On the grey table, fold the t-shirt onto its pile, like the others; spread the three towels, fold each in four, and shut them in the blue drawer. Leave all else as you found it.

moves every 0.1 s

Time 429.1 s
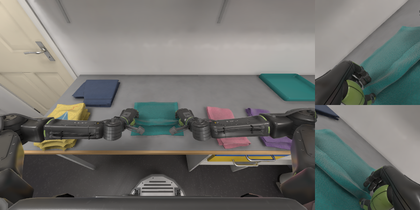C549 R529632334495597525483475595032t515523624i521572626m504569625r487568622l472572610e608568289 L466632334504597525483525405034t515477624i521428626m504429625r488433622l472427610e385572286 E500549

R500498500497500499500t500495500i500503499m501506500l501503499 L500499500497500501500t500505500i500497499m500496500r500493499
R500498500496500499500m500502501r500504500e498493504 L499499500496500501500t500499500i500501500
R500499500496500499500e497492505 L500499500496500501500
R499499500496500500500 L500499500496500501500t500499500
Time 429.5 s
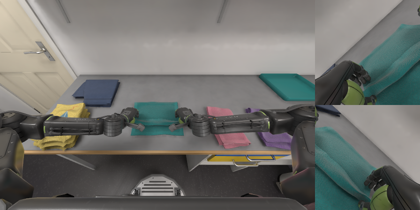C549 R529632334497598519483481597037t515521624i521572625m504573626r488572622l472574609e608565290 L466632334503598519483519403036t515478624i521428625m504428625r487427621l472426609e386570287 E500549

R499499498493500499500 L501500498493500501500
R500499497491500498500 L501500496491500501500
R500499494489500498500 L501499494490500502500
R500499490489500498500 L501499491489500502500e503489507
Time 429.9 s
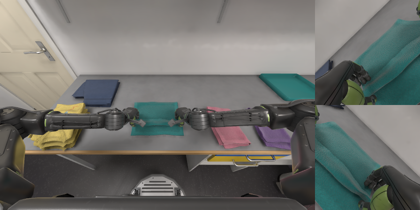C549 R529632332499600505483495598036t515521624i521572625m504573626r488572622l472574609e607562292 L466632332501600505482505402036t515478624i521428625m504428625r487427621l472426609e387568289 E500549

R500499487491500499500 L500499488491500501500
R500499485494500499500 L500499485494500501500
R500499483495500499500 L500498482495500501500
R500499482496500499500 L500499481495500501500
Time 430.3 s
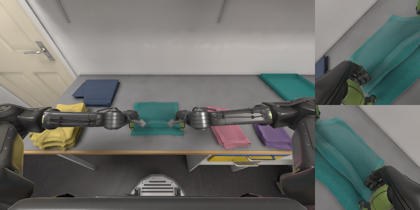C549 R529632325501600495483505598036t515521624i521572625m504573626r488572622l472574609e606561292 L466632325499600495483495402036t515478624i521428625m504428625r487427621l472426609e387565290 E500549

R500499481496500499500e501497500 L500499481496500501500
R500499481496500499500e500495501 L500499482496500501500
R499498484496500499500e500498501 L500499484496500501500
R500498488496500499500e501500500 L500499487496500500500
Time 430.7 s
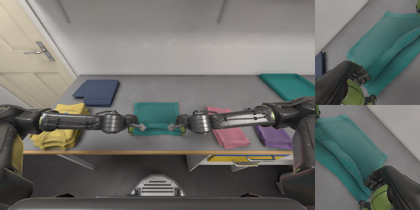C549 R529631318502599489483511598036t515521624i521572625m504573626r488572622l472574609e607560292 L466632318498599489483489402036t515478624i521428625m504428625r487427621l472426609e387565290 E500549

R500498491497499500500e499498500 L501497491497501500500
R500495495498499500500e501494500 L501495494498501501500
R500490496499498500500e501494499 L501490496499502501500
R500485497500497500500 L500484497500503500500
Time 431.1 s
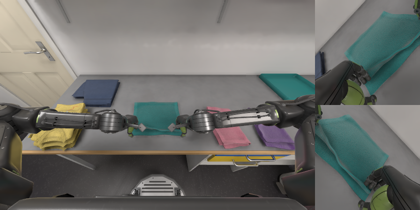C549 R529629315502599487481514597036t515521624i521572625m504573626r488572622l472574609e607558292 L466629315497599487480486403036t515478624i521428625m504428625r487427621l472426609e387564290 E500549

R500480497500497500500 L500480498500503500500
R500478498500497500500 L500478498500503500500
R500479498 L500479498
R500481499500498500500 L500481499500502500500e497488499
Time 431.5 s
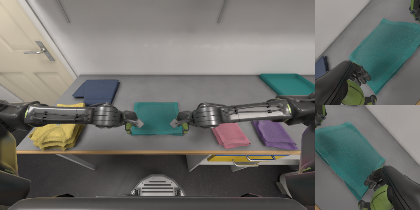C548 R529620315503599487477513596036t515521624i521572625m504573626r488572622l472574609e609553291 L466620315496599487477486404036t515478624i521428625m504428625r487427621l472426609e385559289 E500549

R500488499 L500488499e499491500
R500495499 Le499496500
L500499499
hold
hold
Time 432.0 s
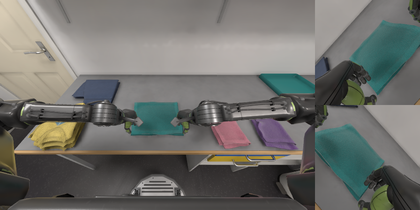C549 R529618315503599487476514596036t515521624i521572625m504573626r488572622l472574609e609552290 L466618315496599487476486404036t515478624i521428625m504428625r487427621l472426609e385557289 E500549

hold
R497499508500496500500t500498500i500502500m500502500r500502500l500502500 L503499500500504499500t500502500i500498500m500498500r500498500l501497500
R494499517501493500500 L507499502501508499500
R493499521502491501500t500499500 L508499503502511499500l500498500
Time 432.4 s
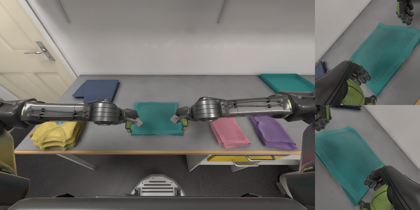C548 R528618320504599488469513594039t515520624i521574625m504574626r488574622l472576609e608552291 L468618316496599488468487406039t515480624i521426625m504426625r487426621l473423609e385557289 E500549

R493499522501490501500 L508499503501512499500
R492499523501489501500e495495505 L509500503501512499500
R490499524502488501500 L511500503502513499500
R489500524502488501500 L511500503502514499500
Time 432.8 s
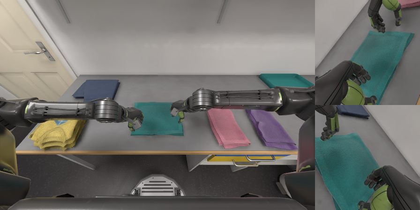C549 R524619331505599490453511588040t515520624i521574625m504575626r488574622l472576609e606550294 L472619318495599490450489414040t515480624i521426625m504426625r487425621l472423609e386557290 E500549

R489500525502488501500 L511500503502514499500
R488501526502487501500 L512500503502515499500
R487501526503486502500 L513501502502516499500
R486501525503485502500 L514501502502517499500e506498506
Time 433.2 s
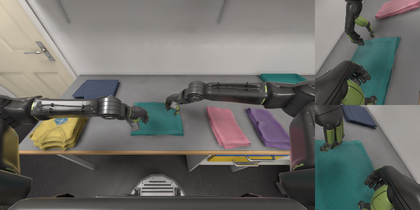C549 R518619343504600494436508576040t515520624i521574625m504575626r488574622l472576609e601551298 L477620319495600494431492428040t515480624i521426625m504426625r487425621l472423609e387557291 E500549

R486501524502485501500 L515501501502517498500e508495507
R485502524502484501500 L515502501502516498500e507496507
R483503525502483502500 L516503500501516498500e509500508
R480506525502483502500 L519505500501516499500
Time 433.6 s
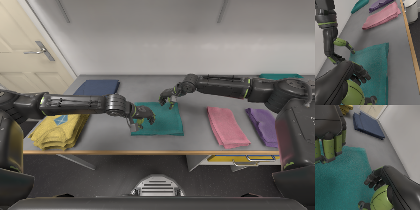C549 R511621354503600497419505558040t515520624i521574625m504575626r488574622l472576609e593553303 L484621320496600497415495448040t515480624i521426625m504426625r487425621l472423609e391556295 E500549

R477507526502482501500 L521507500501516499500
R475509525501481501500 L522509499501516498500
R476510523501482502500 L521511499501515498500
R479511519502482502500 L517512499501515498500
